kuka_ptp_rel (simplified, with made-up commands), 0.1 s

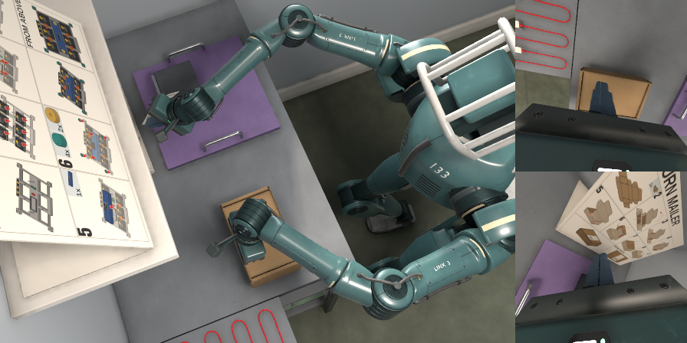R joints 110 32 -113 64 -110 67 -16, 707 -322 1004, 60 -36 -72, 56 -45 69, 0. L joints 107 13 -94 63 -83 92 52, 583 66 1006, 17 1 -99, 4 -100 0, 0. Torso joints 298. Base. Camera 594 409 2301, -7 -37 -93, -95 30 -4

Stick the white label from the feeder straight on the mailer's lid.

R: PTP_REL {A1 -0.29, A2 1.07, A3 2.83, A4 1.31, A5 5.96, A6 -0.07, A7 -11.54}
R: GRIP(0.3)
